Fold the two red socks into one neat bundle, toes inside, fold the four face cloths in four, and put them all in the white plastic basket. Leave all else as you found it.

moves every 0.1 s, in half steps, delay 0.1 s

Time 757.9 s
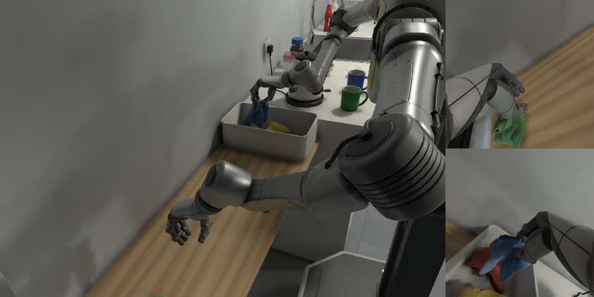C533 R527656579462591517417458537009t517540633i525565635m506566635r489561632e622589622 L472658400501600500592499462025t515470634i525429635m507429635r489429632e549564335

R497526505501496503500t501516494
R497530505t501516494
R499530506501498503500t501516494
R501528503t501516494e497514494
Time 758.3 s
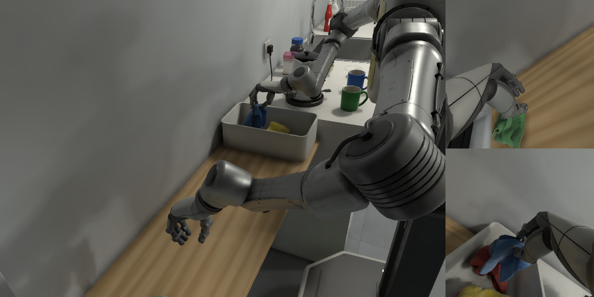C533 R526662580461590517417457535009t517540633i525565635m506566635r489561632e623592621 L472658400501600500592499462025t515470634i525429635m507429635r489429632e549564335

R504520500500500504500t501516494e496510495
R508514498502500505500t501516494e500510496
R518512496t501516494
R525508491t501516494
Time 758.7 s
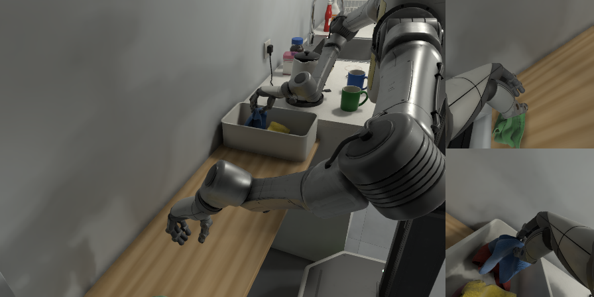C533 R527666580458589517418455534009t517541633i525565636m506566635r489561632e623594620 L472658400501600500592499462025t515470634i525429635m507429635r489429632e549564335

R531506490t501516495
R531506490501500503500t501516495
R529506489t501515494
R526504489500500500500t501516494
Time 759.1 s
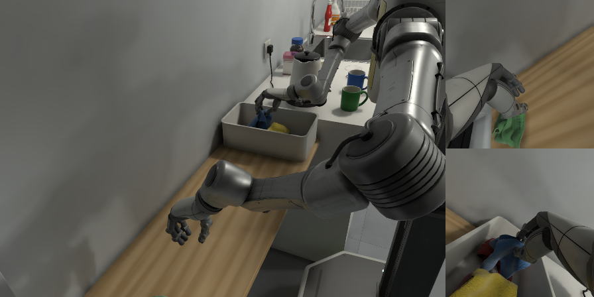C533 R533668577458589518418454534009t517541633i525566636m506566636r489561632e627596619 L472658400501600500592499462025t515470634i525429635m507429635r489429632e549564335

R525502491t501516494i498487496r500498500
R526502489t501516494
R525502491t501516494e506500501
R523502492498500499500t501516494
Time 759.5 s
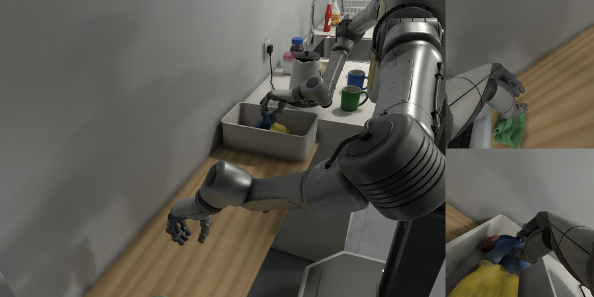C533 R538669575458589518418455534009t517541633i525565636m506566636r489560632e629597619 L472658400501600500592499462025t515470634i525429635m507429635r489429632e549564335

R517500494499500497500t501516494
R512500495t501516494
R508500498t501516494
Rt501516494
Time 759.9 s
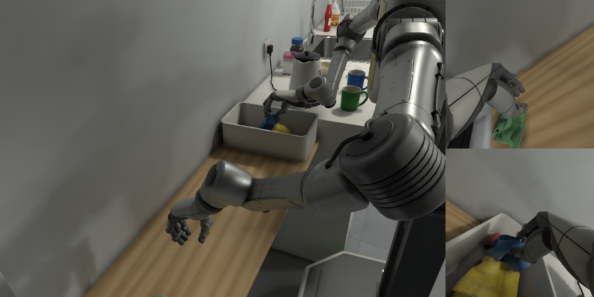C533 R540669574459590517417456534009t517540633i525565636m506566636r489560632e630597619 L472658400501600500592499462025t515470634i525429635m507429635r489429632e549564335

Rt501516494
Rt501516494
Rt501516494
Rt501516494
Rt501516494
R507498499t501516494
R511500497498500499500t501516494
R516502495t501516494
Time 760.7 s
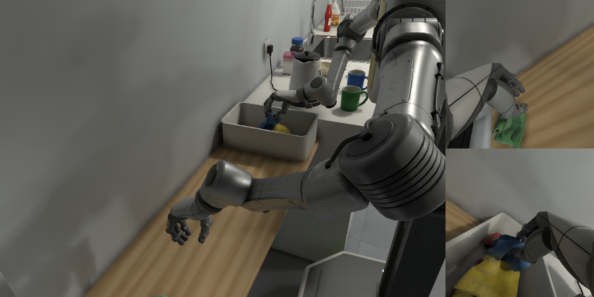C533 R541669574460590517417456534009t517540633i525565636m506566636r489560632e631597619 L472658400501600500592499462025t515470634i525429635m507429635r489429632e549564335

R520502493497502496500t501516494
R524504490498502495500t501516494
R522506489497502494500t501516494
R521508491497502494500t501517494m500493497
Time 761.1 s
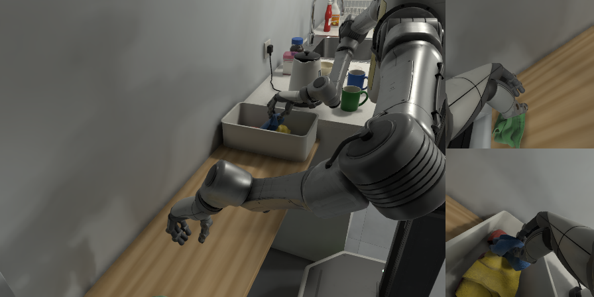C533 R545670572463592516416460536009t517540633i525565636m506566635r489560632e632597619 L472658400501600500592499462025t515470634i525429635m507429635r489429632e549564335

R521508491497502494500t501517494
R524510490497502494500t501517494e499500502
R523510492496500491500t501517494e497498501
R520512493497500489500t501517494e498500499
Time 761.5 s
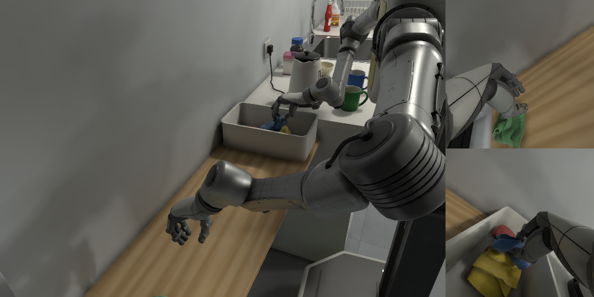C533 R550672570468594514414465538009t517539634i525564636m507565635r489559632e633598619 L472658400501600500592499462025t515470634i525429635m507429635r489429632e549564335

R518514492497502489500t502518494m500493498e498502499
R518516492494502490500t502518494
R518518492496502491500t502518494
R517518494496502491500t502519493i498488496m499493497r500498499
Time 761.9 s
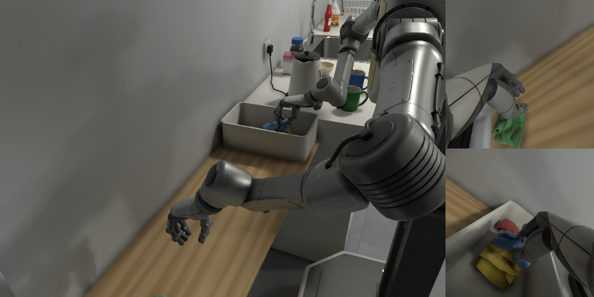C533 R553676568475596511412473540009t517539634i525564636m507564636r489559632e633598619 L472658400501600500592499462025t515470634i525429635m507429635r489429632e549564335

R515518494496502491500t502519493
R514520496495502493500t502519493m499493497
R514520496497502494500t502520493i499488496
R512520495497502494500t502520493r500499500
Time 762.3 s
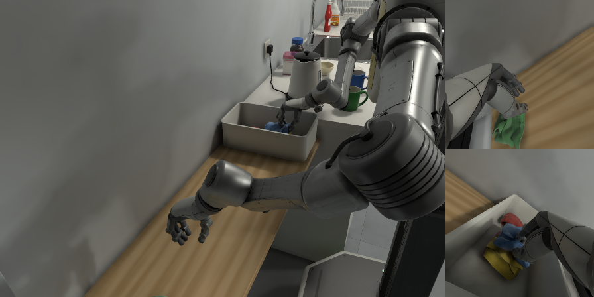C533 R556680567480598509412478541009t517539634i524563635m506564635r489559631e633599618 L472658400501600500592499462025t515470634i525429635m507429635r489429632e549564335

R509518496498500495500t502520493
R508516498498500495500t502520493
R507512499t502520493
Rt502521493r500499500
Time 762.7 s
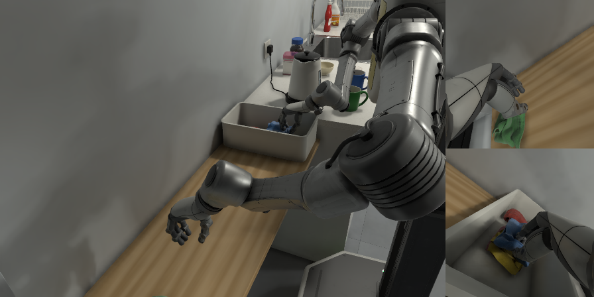C533 R557684566484598508411482542009t516538634i525563635m506564635r489558631e633601617 L472658400501600500592499462025t515470634i525429635m507429635r489429632e549564335

Rt502521492m500493497
Rt502521492
Rt502521492i498488496
Rt502521492r500499500
Rt502521493
Rt502521492
R501498503t502521492
R499492502t502521492m500492497
R496484503t502521492e489486508
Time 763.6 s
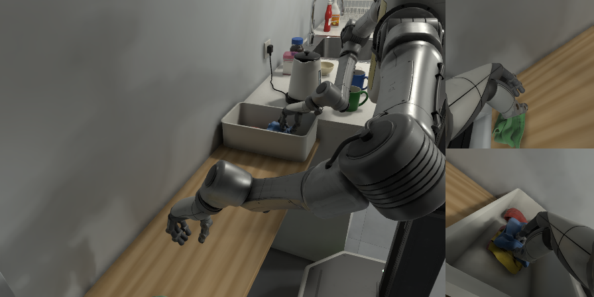C533 R557683566484598507411482542009t516538635i525562636m507563635r489558632e633601617 L472658400501600500592499462025t515470634i525429635m507429635r489429632e549564335

R494480506500498500500t502521492r500499500
R492476507t502521492
R490472506t502521492
R487470507t502521492
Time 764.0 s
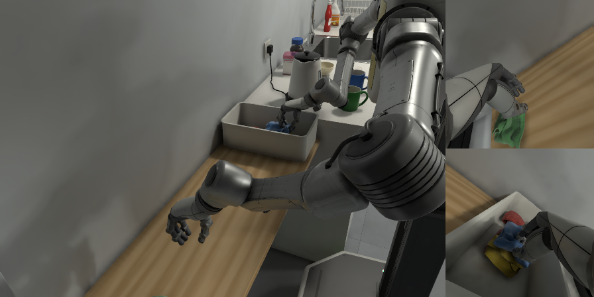C533 R555678567484598507411483541008t516538635i525562636m507563635r489557632e632597619 L472658400501600500592499462025t515470634i525429635m507429635r489429632e549564335

R486470508498498499500t502521492
R484472507t502521492
R484474507t502521492
R484474507499500497500t502521492
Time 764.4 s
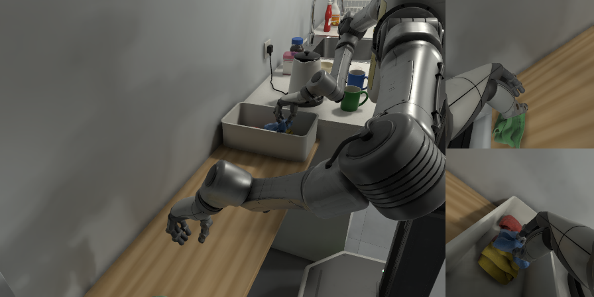C533 R552673568485599506410483541008t516538635i525563636m507563635r489557632e630594621 L472658400501600500592499462025t515470634i525429635m507429635r489429632e549564335

R484474509t502521492
R482474508499500497500t502521492e480480507
R482474508t502521492e479478509
R482476508499500497500t502521492
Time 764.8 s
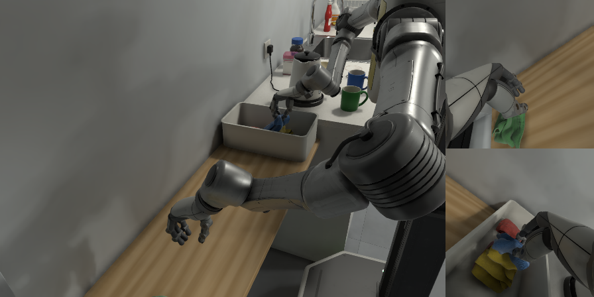C533 R548668570487599506410485541008t516538635i525562636m507563635r489557632e627589622 L472658400501600500592499462025t515470634i525429635m507429635r489429632e549564335

R482476508499500497500t502521492
R482476508499500497500t502521492
R481476510499500497500t502522492
R481476510497500496500t502522492
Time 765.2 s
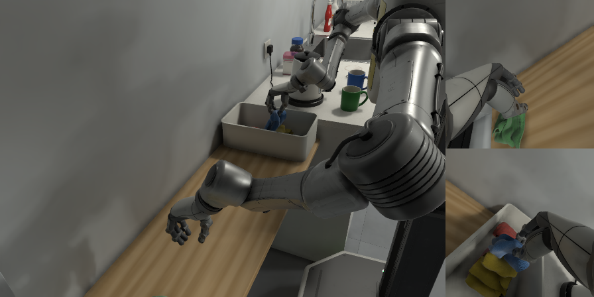C533 R543663572489599505410488541008t516538635i525562636m507563635r489557632e624586624 L472658400501600500592499462025t515470634i525429635m507429635r489429632e549564335

R479476509t502522492
R481478510497500496500t502522492
R481476510497500496500t502522492r500499499
R482476508498500495500t502522492i498488496
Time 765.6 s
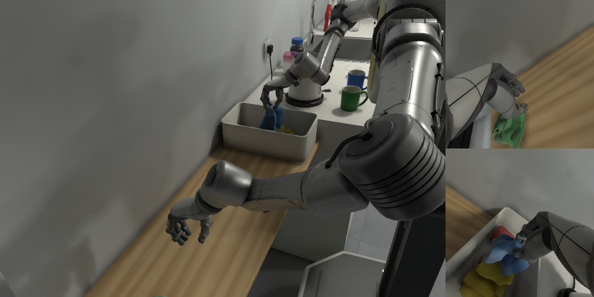C533 R539659574491600503409491542008t516538635i525562635m507563635r489557632e622582625 L472658400501600500592499462025t515470634i525429635m507429635r489429632e549564335

R482476508498500495500t502522492
R482476508498500495500t502522492e479472505
R482474508497500494500t502522492r500499500e479470505
R484474509497500494500t502523492e480472503
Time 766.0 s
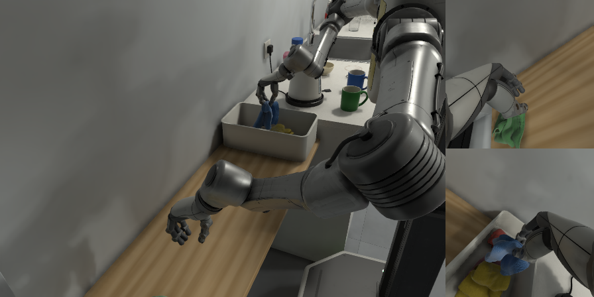C533 R535654576496600502409495542008t516538635i524562636m507562635r489557631e618576626 L472658400501600500592499462025t515470634i525429635m507429635r489429632e549564335

R486478508497500494500t502523492e483476502
R490480506498500495500t503523492
R493484505498500495500t503523492
R496490503t503523492
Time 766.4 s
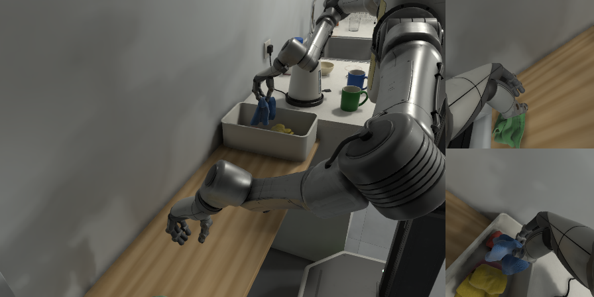C533 R532650577500600500409500542008t516537635i524561635m507562635r489556631e615572626 L472658400501600500592499462025t515470634i525429635m507429635r489429632e549564335

Rt503523492
Rt503523492i498488496m499493498
Rt503523492
Rt503523491r500499500
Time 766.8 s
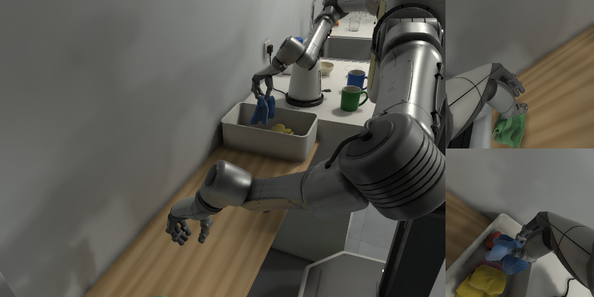C533 R532649577500600500409500542008t516537635i524561636m506562635r489556631e615571626 L472658400501600500592499462025t515470634i525429635m507429635r489429632e549564335

Rt503524491m500493497
Rt503524491i499488495
Rt503524491m500493497r500499500
Rt503524491
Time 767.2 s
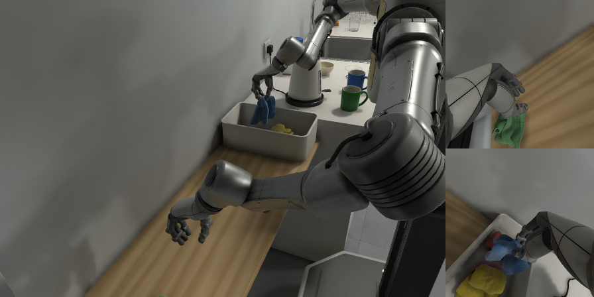C533 R532650577500600500409500542008t516537635i525561635m507561635r489556631e615571626 L472658400501600500592499462025t515470634i525429635m507429635r489429632e549564335

Rt503524491
Rt503524491
Rt503524491
Rt503524491 L504498502
R502498501t503524491 L508496511
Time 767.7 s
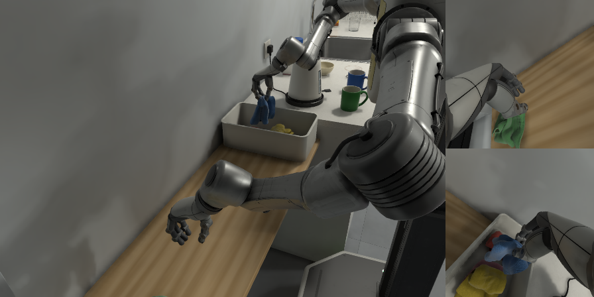C533 R532650577500600500409500542008t516537635i525561635m507561635r489555632e615571626 L472658400501600500592499462025t515470634i525429635m507429635r489429632e549564335

R501496503t503524491 L513492526t500502500i500498500m500498500r500498500
R500492504t503524491 L521490541503502499500t500503500r500497500
R498490508t503524491 L526488553
R496488507t503524491 L531488565505504498500
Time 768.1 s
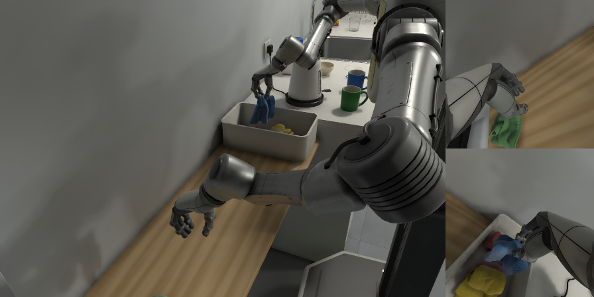C533 R531649577500600500409500542008t516537635i525561635m507561635r489555632e615571626 L475657406501600501592499461029t515472634i525427635m507427635r489427632e549565335

R496488507t503524491 L533488573505504498500t500501500i500499500m500498500r500498500
R496486507t503524491 L534488576505504498500t499504500i500496500m500496500r500496500
R496486507500498500500t503524491 L534486576504502497500e480536516
R494486506t503524491 L534486576504502497500e478538520
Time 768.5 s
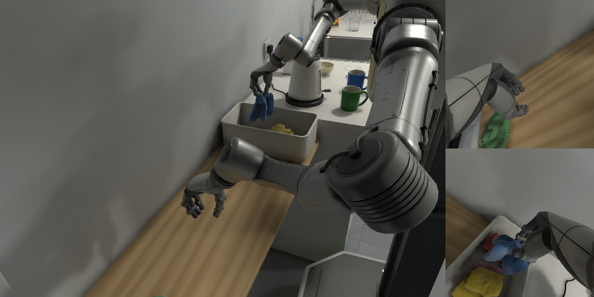C533 R530646579501600500409501542008t516537635i525561635m507561635r489555632e615568627 L482655423502600504591500459035t514475634i525424635m507423635r489423632e546573338

R494486506t503524491 L534488576505504498500t500501500e479544522
R496486507t503524491 L534490576t499503500i500496500m500496500r500496500e479550525
R497486505t503524491 L534492576504502497500
R496484507t503524491 L534490576504502497500
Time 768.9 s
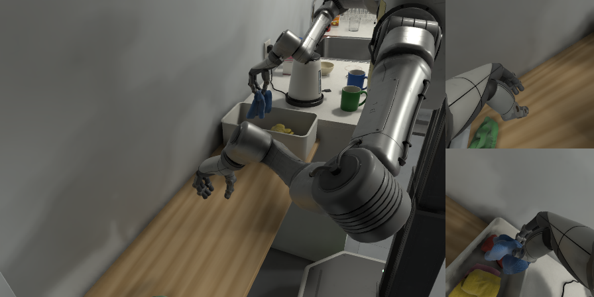C533 R528643580501600500409501541008t516537635i525561635m507561635r489555632e615566627 L489653439504600507590500457042t514478634i525420635m507420635r489419632e542583343

R496484507t503524491 L535492574504502497500
R497484505t503524491 L534492576504502500500t499504500i500497500m500497500r500497500
R497484505t503524491 L534492576504504500500i500497500m500497500
R497486505t503524491 L534494576
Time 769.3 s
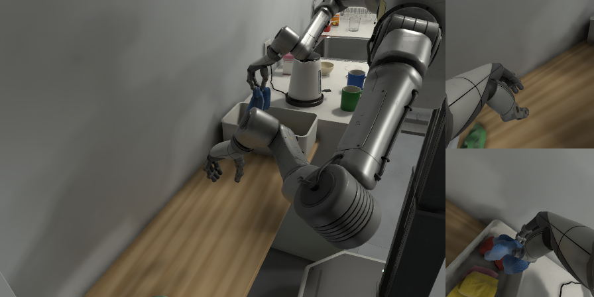C533 R527640582500600500409500541008t516537635i525561635m507561635r489555632e615564628 L496651455504599510590500456048t513481634i525417635m507417635r489416632e538596352

R497484505t503524491 L534494576504502497500t500501500e470554559
R497484505t503524491 L534496576t500503500i500497500m500497500r500497500e470552563
R497484505t503524491 L533496573503502499500t499503500i500496500m500497500r500496500
R497484505t503524491 L534496576i500497500m500497500
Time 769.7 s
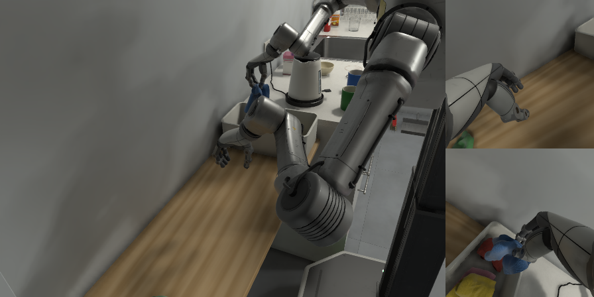C533 R526638583500600500409500541008t516537635i525561635m507561635r489555632e615562628 L503651471506599511589500455054t513484634i525414635m507414635r488413632e533607365

R497484505t503524491 L534498576503502499500t500501500i500499500m500499500r500500499
R495482504t503524491 L534498576t499503500i500497500m500497500r500497500
R495480504t503524491 L535500574m500497500r500497500e481542581
R496480503t503524491 L534498576503502499500e480536582
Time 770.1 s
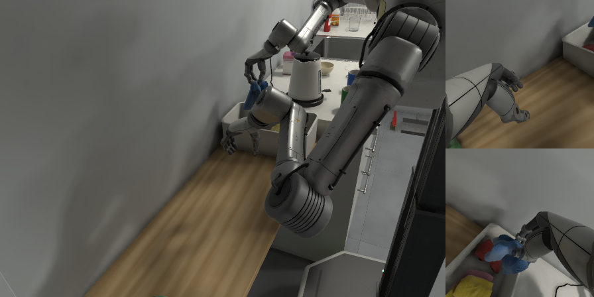C533 R525634584501600500409501541008t516537635i525561635m507561635r489555632e615560628 L510650487506599512589500454060t512487634i525411635m507411635r488410632e529618381

R498480504t503524491 L534500576e486534584
R498478504t503524491 L534500576t499504500i500497500m500497500r500497500e491534586
R497476505t503524491 L534500576m500497500e494530586
R495476504t503524491 L534502576503500499500i500497500r500497500e497526585
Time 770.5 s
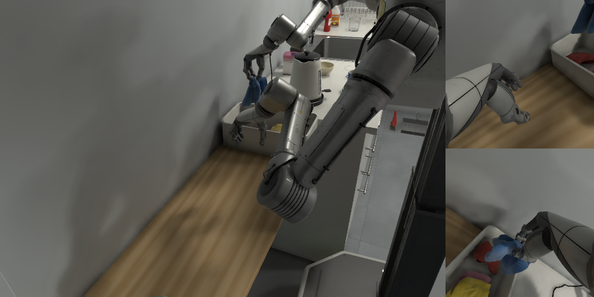C533 R524631585500600500409500541008t516537635i525561635m507561635r489555632e615557628 L516651501507599513588500453064t512489634i525409635m507409635r488408632e528624394

R496476503t503524491 L534502576i500499500
R496476503t503524491 L535502574501502498500t499503500i500496500m500496500r500496500
R496476503t503524491 L535502574t500502500i500498500m500498500r500499500
R497476501t503524491 L533502573503500499500t499504500i500496500m500495500r500496500e504510580
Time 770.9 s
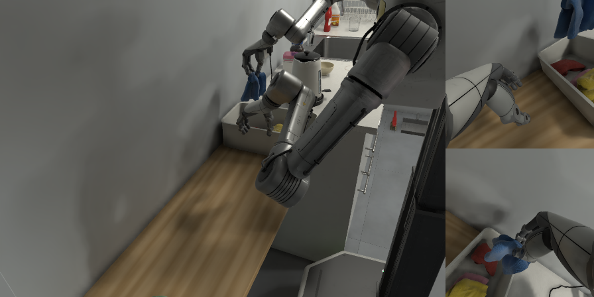C533 R523626587500600500409500541008t516537635i525561635m507561635r489555632e616554628 L523652519508599513588500453072t511493634i525405635m507405635r488404632e529630417

R499478502t503524491e498482499 L533502573t499504499i500497500r500496500e505506578
R497482501t503524491e496484500 L531504572i500497500
R497484501t503524491 L533504573
R498486499t503524491 L531504572502502501500
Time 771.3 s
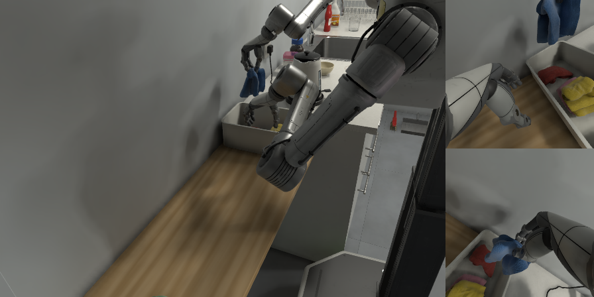C533 R522622588501600500409501541008t516537635i525561635m507561635r489555632e616551628 L530653535508599514588500453079t511497633i525402635m507402635r488401632e531631433

R501488498t503524491 L531504572
R499492497t503524491 L532506570e514496569
R499494497t503524491 L532508570e516492570
Rt503524491 L532514575503500504500e522492572
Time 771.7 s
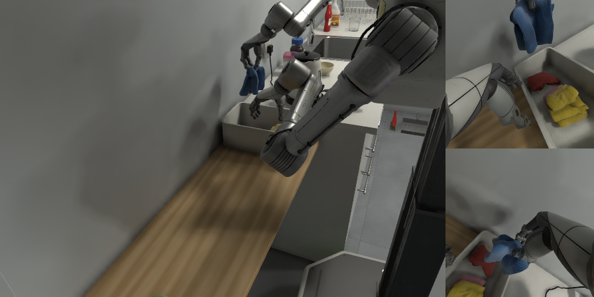C533 R522621588500600500409500541008t516537635i525561635m507561635r489555632e616550628 L537655551508599514588500453079t511497633i525402635m507402635r488400632e535631449

Rt503524491 L534522580502498505500e531492576
Rt503524491 L536532579502498508500e522482576
Rt503524491 L536538572501498510500e499464572
Rt503524491 L524544552502498508500e485458556
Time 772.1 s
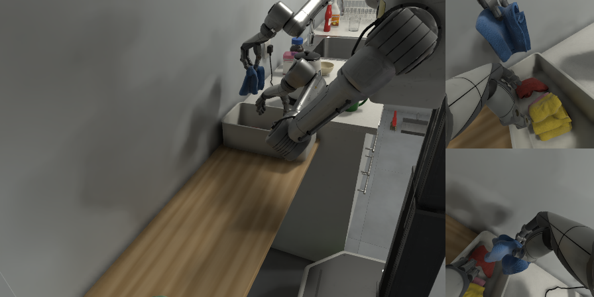C533 R522621588500600500409500541008t516537635i525561635m507561635r489555632e616550628 L544661568502599515588505454079t511497633i525402635m507402635r488400632e539627464

Rt503524491 L514548533e486468538
Rt503524491 L507558516502500501500e485474524
Rt503524491 L504566505e482474520
Rt503524491 L502570501e482474520
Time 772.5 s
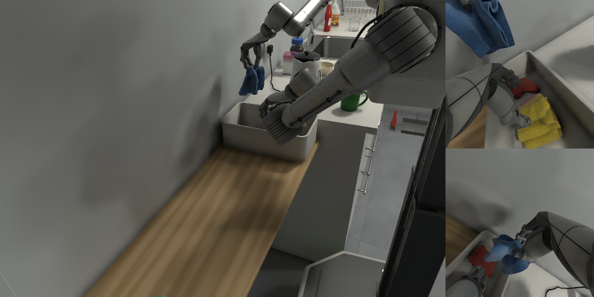C533 R521621588500600500409500541008t516537635i525561635m507561635r489555632e616550628 L546674573500599515589507454079t511497633i525402635m507402635r488400632e536621470

R504498497t503524491 L500570500e496484516
Rt503524491 L501558498e509500509
Rt503524491 L502544496e514508503
Rt503524491 L502524496
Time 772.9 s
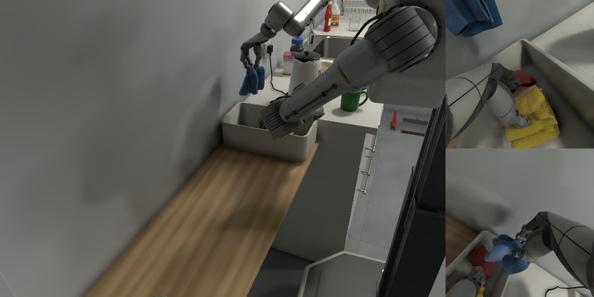C533 R522621588501600500409501541008t516537635i525561635m507561635r489555632e616550628 L546687573500599515589507454079t511497633i525402635m507402635r488400632e537620472

Rt503524491
Rt503524491
Rt503524491
Rt503524491
Rt503524491 L502498496
R501498494t503524491
Rt503524491 L501498494
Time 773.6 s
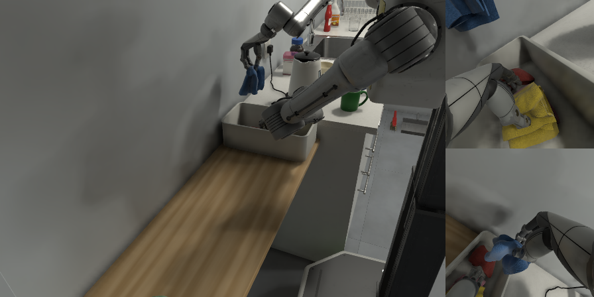C533 R522621588500600500409501541008t516537635i525561635m507561635r489555632e616550628 L546688573500599515589507454079t511497633i525402635m507402635r488400632e537620472

Rt503524491
R500496496t503524491
Rt503524491
R502498496t503524491
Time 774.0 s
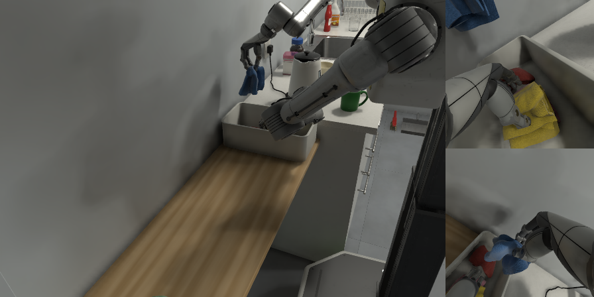C533 R521621588500600500409500541008t516537635i525561635m507561635r489555632e615550628 L546688573500599515589507454079t511497633i525402635m507402635r488400632e537620472

Rt503524491
Rt503524491
Rt503524491
Rt503524491
Rt503524491
Rt503524491
Rt503524491
Rt503524491
Rt503524491
Rt503524491
Rt503524491
Rt503524491 Lt500498500i500501500m500501500
Rt503524491 L497498501i500502500r500502500
Rt503524491 L492498502502500501500t500497500i500501500r500501500
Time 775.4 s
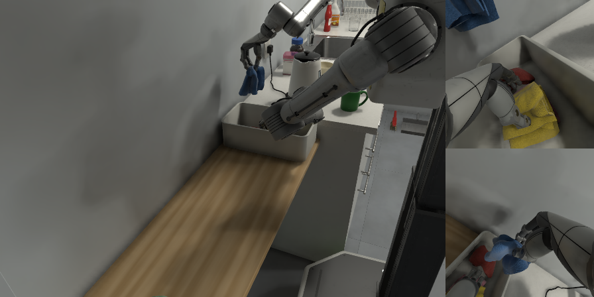C533 R522621588500600500409501541008t516537635i525561635m507561635r489555632e616550628 L546688573500599515589507454078t511496633i525402635m507402635r488400632e537620472

Rt503524491 L489498503501500503500t500497501i500501500r500504500
Rt503524491 L489498503501500503500t500492501i500504501m500502500r500506500
Rt503524491 L489496503503500504500t501497500i500503500r500501500
Rt503524491 L489496503t500499500i500501500m500501500r500503500
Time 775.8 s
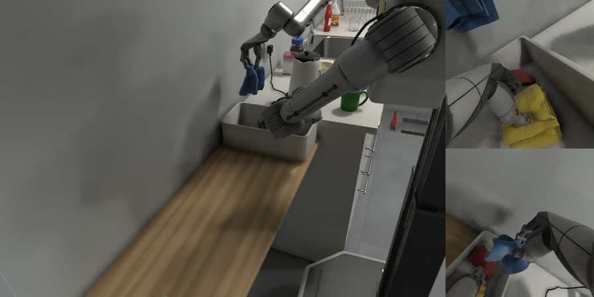C533 R521621588500600500409501541008t516537635i525561635m507561635r489555632e615550628 L544688574499599516588508454071t512491634i525405636m507403635r488406632e537620473

Rt503524491 L490494501t500490500i499506500m500504500r500504500
Rt503524491 L489494503501500503500t500498500i500501500m500502500r500502500
Rt503524491 L487494502t500497500i500504500m500505500r500504500
Rt503524491 L489494503t500499500i500501500m500501500r500503500
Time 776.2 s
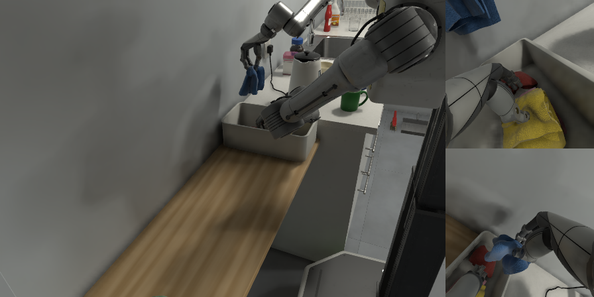C533 R522621588500600500409501541008t516537635i525561635m507561635r489555632e615550628 L541687575497599517588510454063t512486634i525409636m507406635r488408632e536619473

Rt503524491 L490492501504500502500t501488499i500507500m500503500r500505500
Rt503524491 L490494501t500499500i500501500r500501500
Rt503524491 L490494501501500503500t500499500i500503500m500505500r500504500
Rt503524491 L489494503501500503500t500501500i500503500m500505500r500504500
